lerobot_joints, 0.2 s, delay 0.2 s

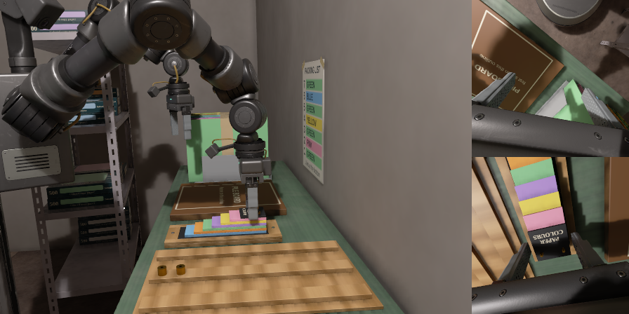R joints -45 133 23 107 -53 19 164, 475 -455 63, 0 0 -100, 41 91 0, 68. L joints 142 -13 -129 96 -31 45 -155, 455 -48 192, 0 0 -100, 0 100 0, 110. Torso joints 612. Base. Camera 87 -1175 349, 43 88 -20, 89 -45 -4
{"right_j1.pos": -44.7, "right_j2.pos": 132.9, "right_j3.pos": 23.1, "right_j4.pos": 107.5, "right_j5.pos": -53.1, "right_j6.pos": 19.1, "right_j7.pos": 163.6, "right_grip.pos": 62, "left_j1.pos": 142.3, "left_j2.pos": -12.8, "left_j3.pos": -129.5, "left_j4.pos": 96.2, "left_j5.pos": -30.9, "left_j6.pos": 45.3, "left_j7.pos": -154.7, "left_grip.pos": 100, "t1.pos": 611.8, "forward.pos": 0.0, "left.pos": 0.0, "turn_left.pos": 0.0}

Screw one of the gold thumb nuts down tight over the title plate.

{"right_j1.pos": -35.9, "right_j2.pos": 128.4, "right_j3.pos": 19.0, "right_j4.pos": 112.7, "right_j5.pos": -57.0, "right_j6.pos": 19.2, "right_j7.pos": 157.6, "right_grip.pos": 62, "left_j1.pos": 142.3, "left_j2.pos": -12.9, "left_j3.pos": -129.4, "left_j4.pos": 96.1, "left_j5.pos": -31.0, "left_j6.pos": 45.4, "left_j7.pos": -154.6, "left_grip.pos": 100, "t1.pos": 611.8, "forward.pos": 0.0, "left.pos": 0.0, "turn_left.pos": 0.0}
